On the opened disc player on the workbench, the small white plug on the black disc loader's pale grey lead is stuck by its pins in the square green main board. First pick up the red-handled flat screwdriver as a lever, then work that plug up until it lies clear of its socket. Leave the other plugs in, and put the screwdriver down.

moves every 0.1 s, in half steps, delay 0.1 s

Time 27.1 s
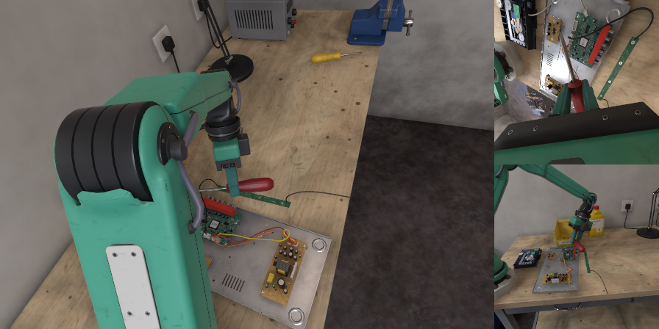C551 R470634341498592460478539590021

R530502572518410535500
R530506572518410532500
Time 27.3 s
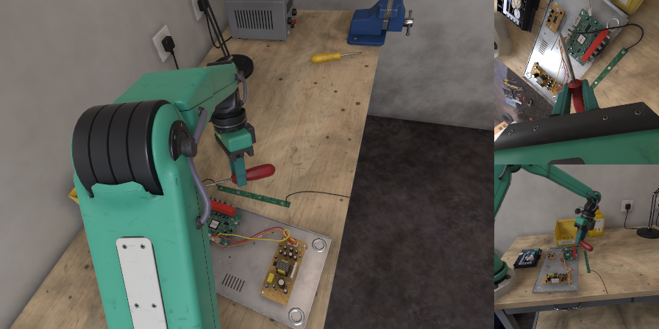C551 R472634347498593464452530583021

R531516570519408530500
R531522570519408528500
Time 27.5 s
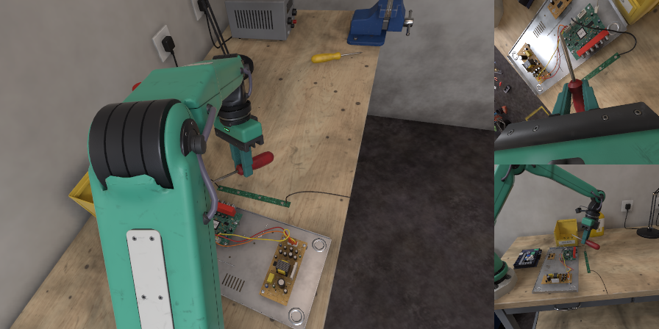C551 R475634353497595468430521569021

R528528571519406525500
R530532572518406522500
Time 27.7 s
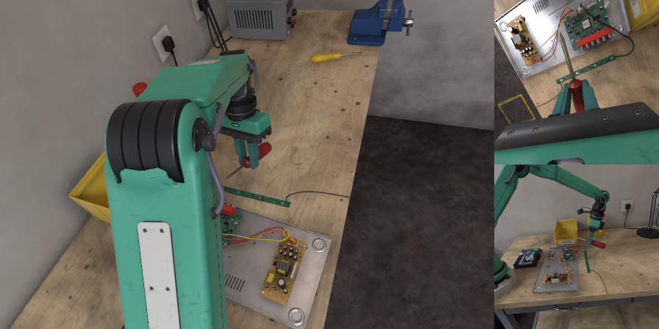C551 R478636358497596473413511549021

R530534572520404520500
R531534570519404518500
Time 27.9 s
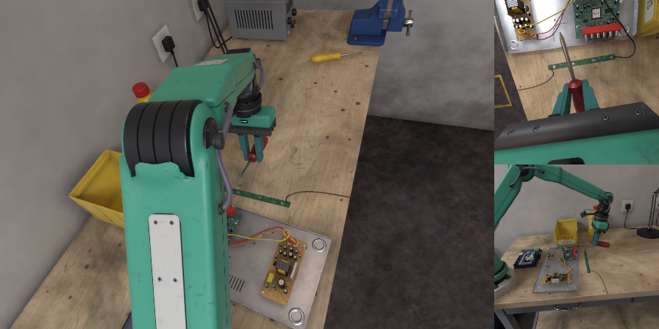C551 R480638364497597477403503524021

R531534570519402515500
R533534572517402514500
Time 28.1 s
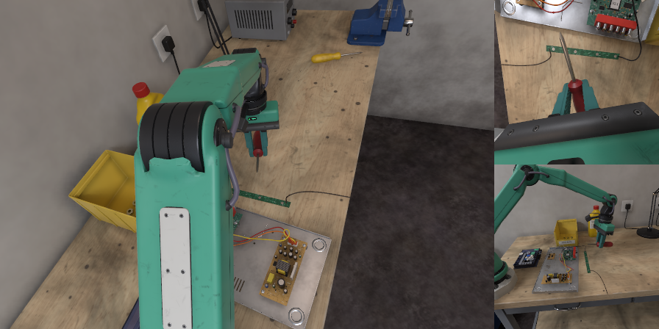C551 R483641370498598482400497496021

R533536572517402511500
R533536572517402508500
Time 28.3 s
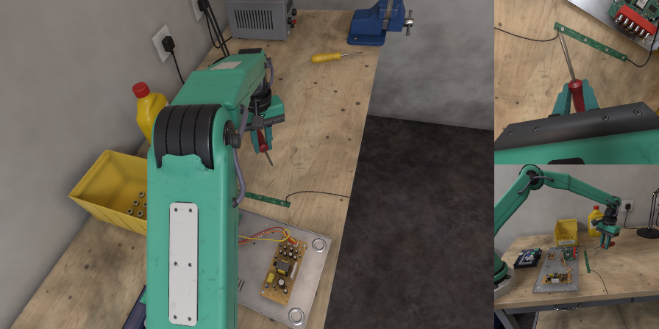C551 R486644376498599486405494468021

R531534570518402506500
R531536570518404504500
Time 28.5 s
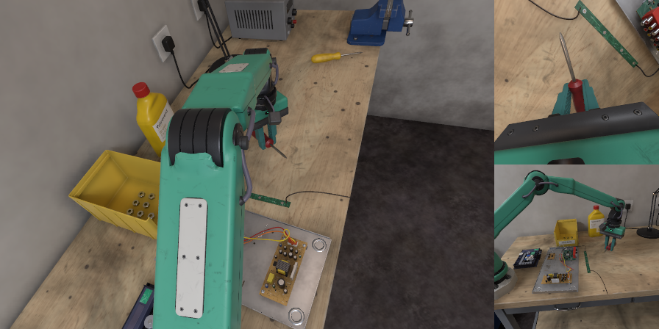C551 R488647382498599490418493443021

R527548562514414501500
R523562549513432500500
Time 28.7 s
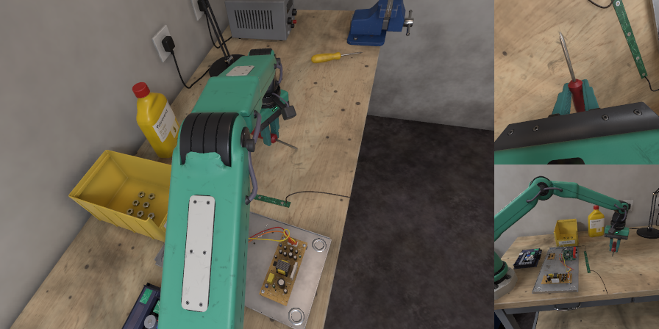C551 R491650388499600495437495422021

R515568530508456499500
R506562515506478499528
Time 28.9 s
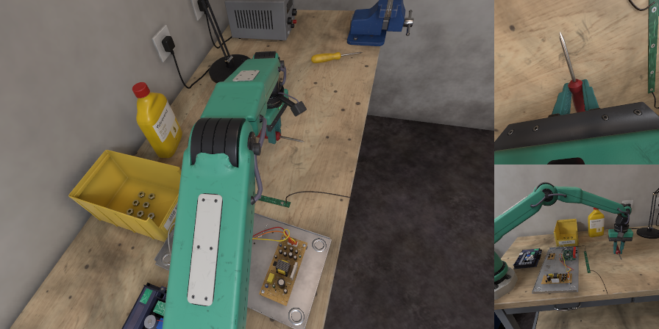C551 R493655393500600498456498410021

R501542506
hold
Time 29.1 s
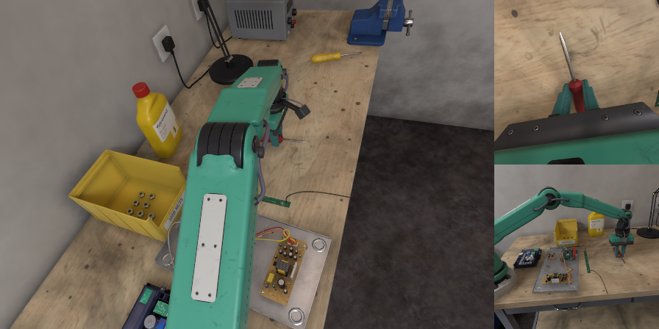C551 R494660394500600500464500407021

hold
R500502500
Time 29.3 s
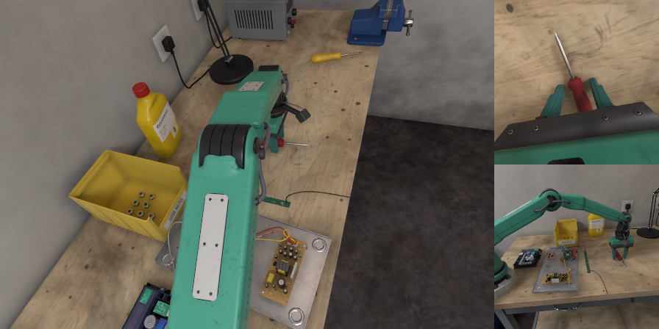C551 R494663395500600500465500406049

hold
hold
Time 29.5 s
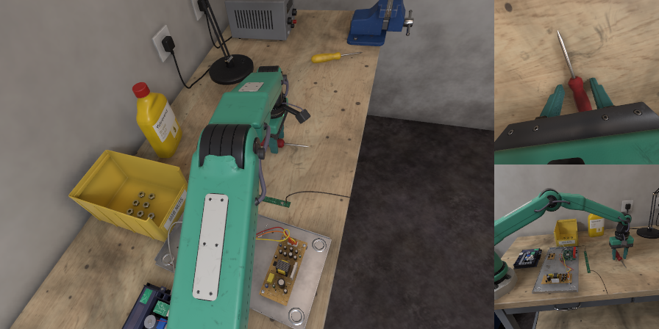C551 R494663395500600500465500406049

R500466500500498500511
R500430500500492500515
R500390500500476500500
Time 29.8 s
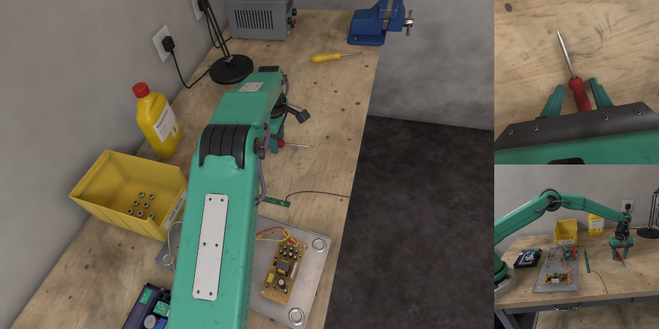C551 R494662394500600500465500406049

R500372500500462500515
R500374500500456500500
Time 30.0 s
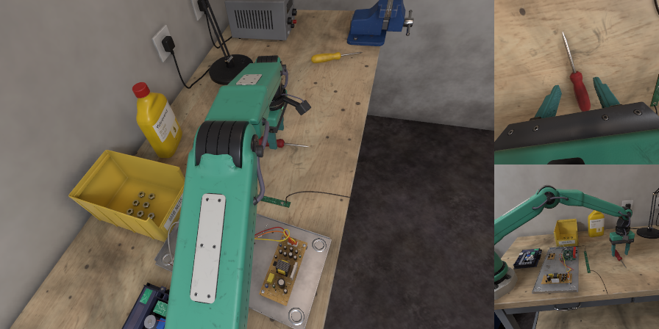C551 R494654395500600500469500405064

R500392500500460500500
R500432497497472500500
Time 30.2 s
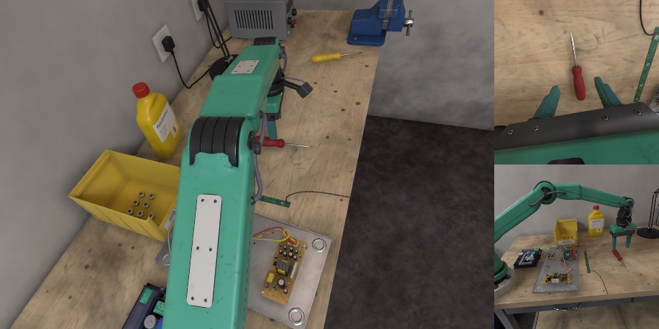C551 R494643395500600501482501402065

hold
R500490500
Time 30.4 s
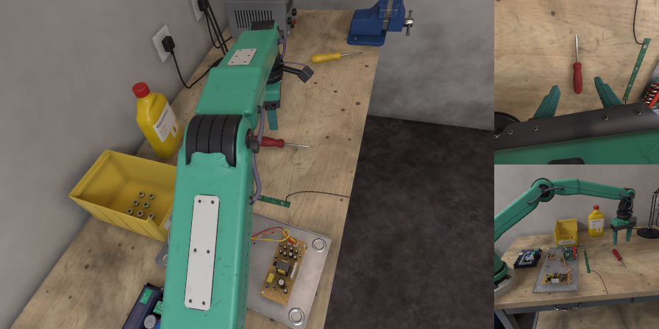C551 R494635395500600500491500400065

hold
hold
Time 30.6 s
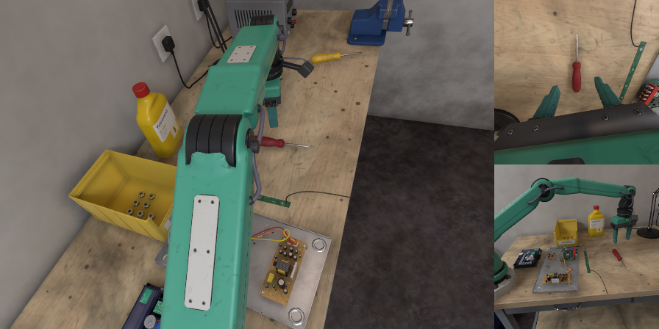C551 R494634394500600500494500400065

hold
R500500500
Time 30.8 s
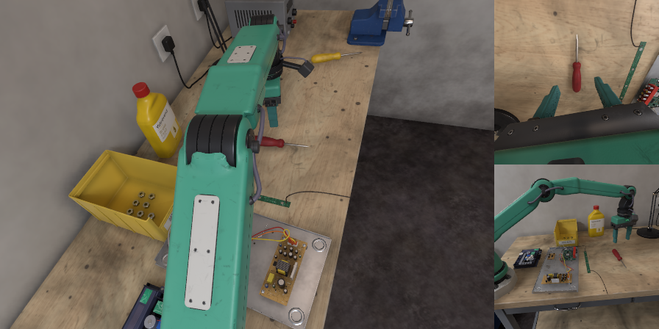C551 R494634394500600499494499400065

hold
hold
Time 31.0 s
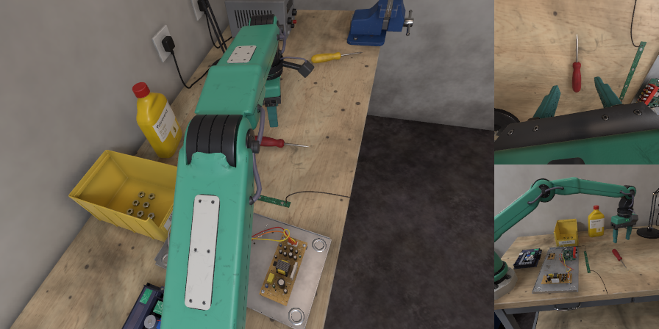C551 R494634394500600499494499400065

hold
hold
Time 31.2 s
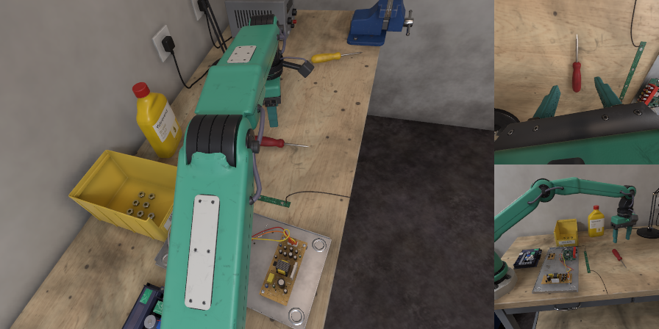C551 R494634394500600499494499400065

hold
hold
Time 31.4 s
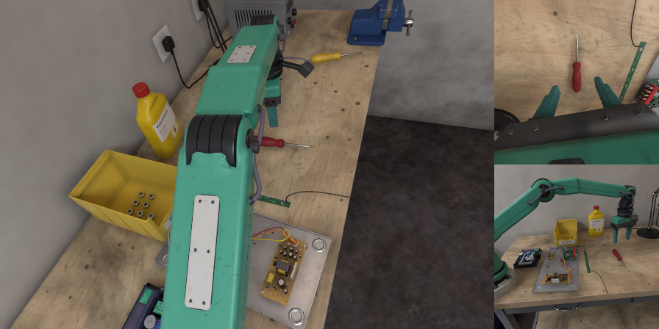C551 R494634394500600499494499400065

done
